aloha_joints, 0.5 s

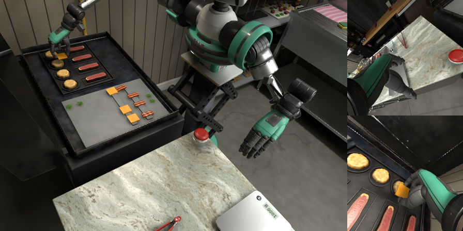R joints 112 68 -121 83 82 -41 26, 584 -439 65, 0 0 -100, 100 -9 0, 24, tips 15 18 124, 15 72 125, 6 43 69, -10 41 61, -21 40 56. L joints -7 49 59 122 68 -106 -5, 322 495 194, 0 0 -100, -100 0 0, 96, tips 15 12 123, 21 -106 124, 4 -106 125, -13 -107 122, -28 -104 102. Torso joints 299. Base. Camera 943 668 848, -52 -46 -72, -76 64 14
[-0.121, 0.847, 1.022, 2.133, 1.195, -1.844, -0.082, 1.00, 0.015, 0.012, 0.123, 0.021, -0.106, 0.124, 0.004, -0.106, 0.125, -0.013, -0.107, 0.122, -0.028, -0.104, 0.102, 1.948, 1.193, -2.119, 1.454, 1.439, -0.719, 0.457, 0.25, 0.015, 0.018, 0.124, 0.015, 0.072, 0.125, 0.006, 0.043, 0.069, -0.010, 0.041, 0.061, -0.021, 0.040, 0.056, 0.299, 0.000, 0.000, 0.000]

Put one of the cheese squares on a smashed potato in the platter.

[-0.124, 0.844, 1.021, 2.132, 1.193, -1.842, -0.085, 1.00, 0.015, 0.012, 0.123, 0.021, -0.106, 0.124, 0.004, -0.106, 0.125, -0.013, -0.107, 0.122, -0.028, -0.104, 0.102, 1.801, 1.117, -2.024, 1.063, 1.787, -0.687, -0.005, 0.10, 0.015, 0.023, 0.124, 0.015, 0.067, 0.124, 0.006, 0.043, 0.069, -0.010, 0.041, 0.061, -0.021, 0.040, 0.056, 0.301, 0.000, 0.000, 0.000]
